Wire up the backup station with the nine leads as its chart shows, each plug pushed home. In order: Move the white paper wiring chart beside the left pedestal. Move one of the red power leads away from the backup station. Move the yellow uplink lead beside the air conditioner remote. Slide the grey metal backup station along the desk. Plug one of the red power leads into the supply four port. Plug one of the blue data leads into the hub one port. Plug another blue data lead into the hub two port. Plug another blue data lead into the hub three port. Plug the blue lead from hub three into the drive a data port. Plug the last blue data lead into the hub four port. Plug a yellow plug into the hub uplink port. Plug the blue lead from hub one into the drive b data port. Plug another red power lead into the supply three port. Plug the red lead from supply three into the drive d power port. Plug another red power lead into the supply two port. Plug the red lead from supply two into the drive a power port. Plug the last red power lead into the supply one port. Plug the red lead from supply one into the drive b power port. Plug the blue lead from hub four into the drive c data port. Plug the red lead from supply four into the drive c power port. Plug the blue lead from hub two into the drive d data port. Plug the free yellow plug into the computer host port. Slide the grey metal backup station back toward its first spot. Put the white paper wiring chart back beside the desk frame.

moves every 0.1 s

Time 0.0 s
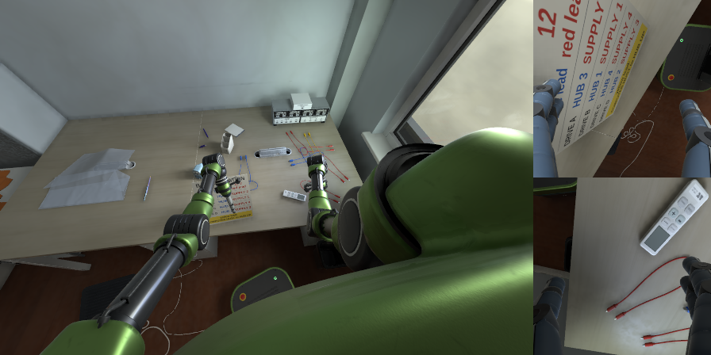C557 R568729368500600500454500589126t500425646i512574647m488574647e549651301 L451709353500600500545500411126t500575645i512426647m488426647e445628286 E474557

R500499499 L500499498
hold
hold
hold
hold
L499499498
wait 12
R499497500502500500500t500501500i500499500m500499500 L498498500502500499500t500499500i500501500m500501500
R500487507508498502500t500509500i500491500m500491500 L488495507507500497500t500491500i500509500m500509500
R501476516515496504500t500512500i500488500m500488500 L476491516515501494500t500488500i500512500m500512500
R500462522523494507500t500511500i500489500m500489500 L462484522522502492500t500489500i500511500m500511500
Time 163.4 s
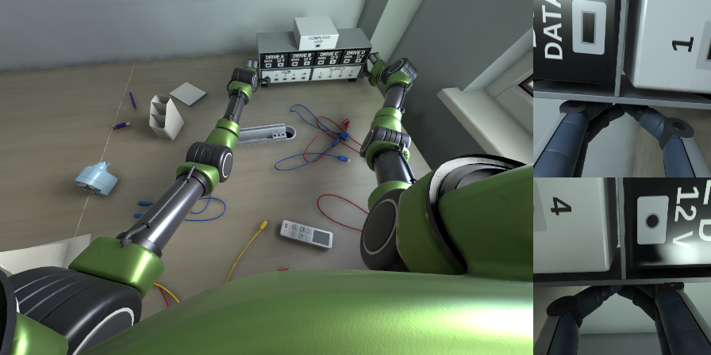C562 R611618466479500598494400498000t500493642i512499644m488499644e586606331 L485619455510501599499600499000t500506644i512499646m488497646e461603314 E488562

Li500499500
hold
hold
L524492491t500499499
Rm500500499 L526492491
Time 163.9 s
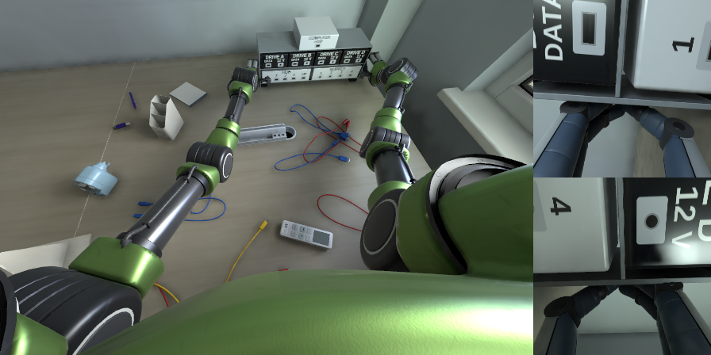C562 R611618466479500598494400498000t500490643i512498645m488503646e586606331 L485619455510501600499600499000t500507644i512499646m488497646e462603314 E488562

L527492491
Rm500499500 Li500498500
hold
hold
B496501500
B484502500
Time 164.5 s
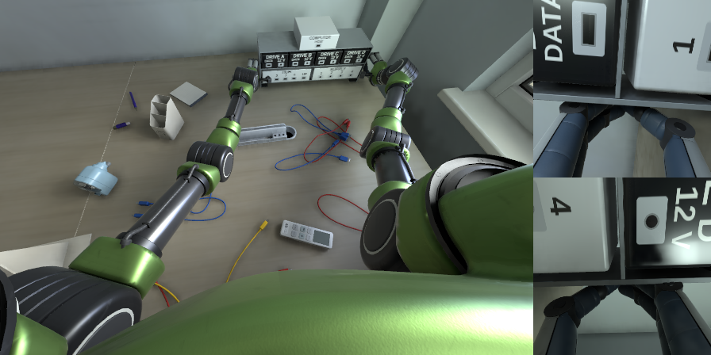C562 R612618466479500598494400498000t500490643i512499645m488502646e586606330 L486619455509501600499600499000t500507644i512499646m488497646e462603313 E488562

B470504500
B506499500
Rt500500501i500503499m500502500 Li500504497
Rt500500501i500511502m500505501 L523496492 B524497499
R476502500500495499500i500513503m500506501
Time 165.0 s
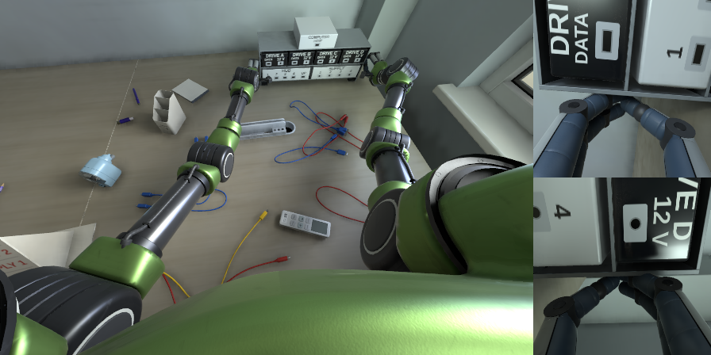C561 R612616467480499598494400498000t500488645i512494641m488503646e586607335 L487617456509501600499600500000t500507644i512503643m488497646e462604318 E488562

Ri500517506
Rt500501500i500520508 L523504504t500498500i500491508
Ri500518508 L525500502501503499500
Ri500521509 L524501502
Ri500523510 Lt500500499i500492507
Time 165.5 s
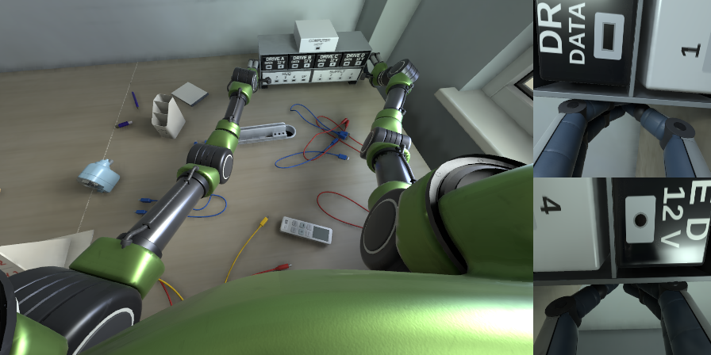C562 R612617466478499598494400498000t500489645i512498641m488508647e587607333 L487617456512500599499600500000t500507644i512505639m488497646e462605316 E488562

Rt500501500i500525510
Ri500527511 Li500491507
Ri500529511
Ri500531512
Rt500501500i500533512 Lt500500501
Ri500535512 Lt500501501
Ri500537511 L523501502i500490507
R478499509i500538511 L521501502t500501500
R480499510i500540511 L518501501
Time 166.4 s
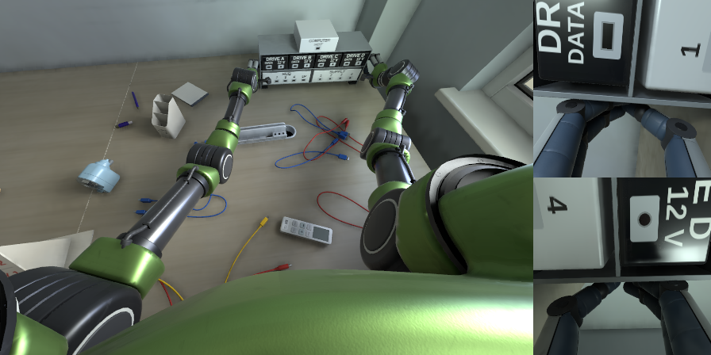C562 R613617465478500598494400499000t500490645i512501643m488508647e587607333 L487617456513500599499600500000t500508644i512504638m488498646e462604316 E488562

R483498510i500542511 L516501501
R484499511501499500500i500542510 L515502501500501499500
R484501514500501502500i500541508 L514505501500497499500t500502501
R483504518500503503500i500540507 L514509501501494499500i500490508
R483506520499504504500 L514513502501492499500i500490507
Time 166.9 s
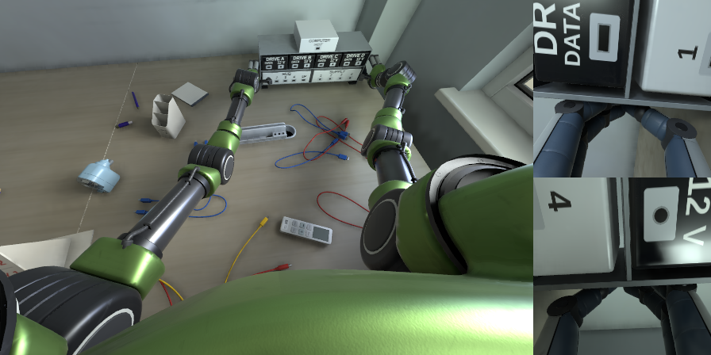C562 R613619467480500598496400499003t500490645i512513648m488508647e587605334 L487618456509500600500600500000t500507644i512502639m488498646e462605316 E488562

R483507519499503504500i500532505 L513515502500493499500
R483504515i500526504
R483501510i500519502 L513507503t500495498i500502503m500505498
R481498508i500511502 L516504502500500501500t500486492i500511498m500512494
R479497507i500507502 L519503502t500480488i500518495m500516491
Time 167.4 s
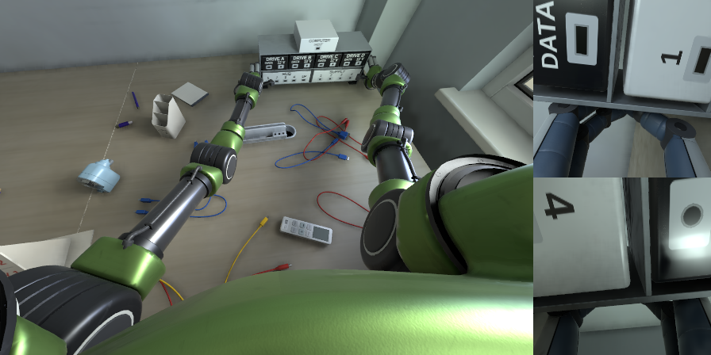C562 R612622470484499599502400499010t500490645i512527651m488508647e586602336 L487620456502499600502600501000t500506643i512495643m488499645e464604316 E488562

R476497507i500503501 L522503502t500486492i500515497m500512494
R473498507499498497500i500500501 L524504502t500495498i500509500m500507497
R470500507i500499500 L527505502t500502502i500504502m500501500
R499501501500500500500i500496500 L499501501500500500500t500506503i500501503m500498501
Ri500494499 L499501501t500506502i500499503m500497501
